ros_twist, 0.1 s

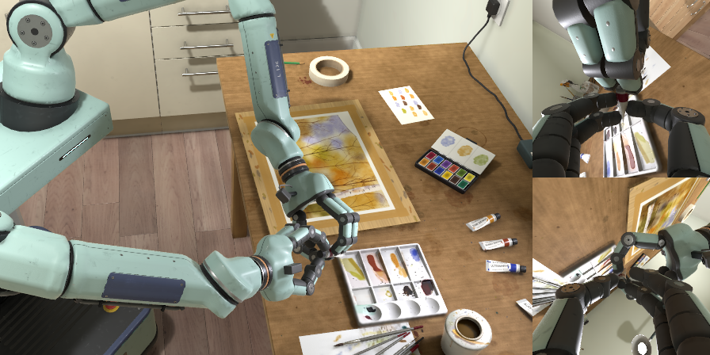R 759 170 139, 22 83 -51, -47 55 69, 13, tips 0 -16 177, 15 22 178, -15 17 179. L 786 212 113, 80 -46 -39, -57 -36 -74, 7, tips 0 18 158, 15 -13 160, -15 -11 159. Camera 1010 -501 1077, -33 61 -72, 85 52 4

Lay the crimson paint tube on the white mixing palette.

right_twist: {linear: {x: -0.008, y: 0.007, z: 0.016}, angular: {x: 0.50, y: 1.72, z: -1.14}}
right_gripper: {position: 0.026}
right_thumb: {thumb_x: 0.000, thumb_y: -0.027, thumb_z: -0.003}
right_index: {index_x: 0.000, index_y: 0.000, index_z: 0.000}
right_middle: {middle_x: 0.000, middle_y: 0.000, middle_z: 0.000}
left_twist: {linear: {x: 0.000, y: 0.000, z: 0.000}, angular: {x: 0.00, y: 0.00, z: 0.00}}
left_gripper: {position: 0.000}
left_thumb: {thumb_x: 0.000, thumb_y: 0.000, thumb_z: 0.000}
left_index: {index_x: 0.000, index_y: 0.000, index_z: 0.000}
left_middle: {middle_x: 0.000, middle_y: 0.000, middle_z: 0.000}
